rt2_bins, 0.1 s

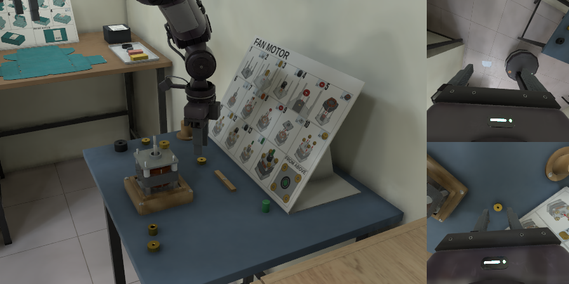R 573 -118 52, 0 0 -100, 82 57 -1, 40. L 402 425 309, 0 0 -100, 0 -100 0, 110. Base. Camera -24 -851 546, 58 67 -46, 76 -66 0

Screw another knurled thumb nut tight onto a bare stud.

0 128 128 128 128 128 128 162 128 128 128 128 128 128 0 128 128 128
